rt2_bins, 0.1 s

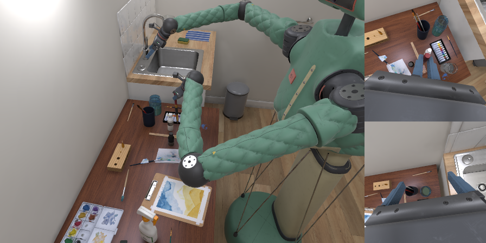R 809 -580 436, 61 -5 -79, -9 -100 0, 109. L 642 -269 323, 43 -41 -81, -69 -72 0, 12. Base. Camera 635 842 1130, -2 -75 -66, -100 1 2

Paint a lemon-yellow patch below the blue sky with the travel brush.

0 128 128 128 128 128 128 3 140 143 127 129 128 133 255 128 128 128
